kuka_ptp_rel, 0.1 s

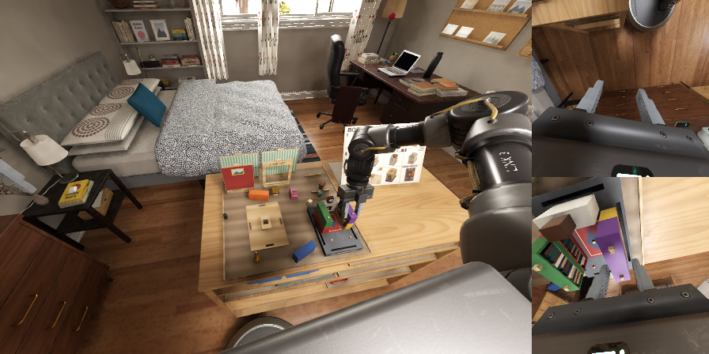R joints 98 50 -131 97 -67 16 -42, 409 -433 115, -33 3 -94, -9 -100 0, 40. L joints 152 45 -131 118 -79 39 -145, 420 360 462, 0 0 -100, -90 44 0, 59. Torso joints 910. Base. Head -15 47. Camera 128 -21 717, 66 -18 -73, -26 -96 0

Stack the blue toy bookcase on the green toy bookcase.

R: PTP_REL {A1 1.47, A2 0.21, A3 0.23, A4 1.64, A5 -1.15, A6 -0.07, A7 -0.09}
